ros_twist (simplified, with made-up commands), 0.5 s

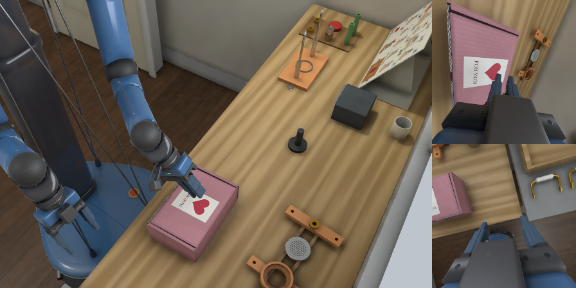R 427 -271 184, 43 0 -90, 0 -100 0, 70. L 556 16 139, 57 15 -81, 81 10 58, 14. Base. Camera 964 -464 1146, -36 50 -79, 81 59 1

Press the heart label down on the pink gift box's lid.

right_twist: {linear: {x: 0.000, y: 0.000, z: 0.000}, angular: {x: 0.00, y: 0.00, z: 0.00}}
right_gripper: {position: 0.070}
left_twist: {linear: {x: 0.084, y: -0.002, z: -0.072}, angular: {x: -0.17, y: 0.48, z: -0.12}}
left_gripper: {position: 0.014}
cmd_vel: {linear: {x: 0.000, y: 0.000}, angular: {z: 0.000}}
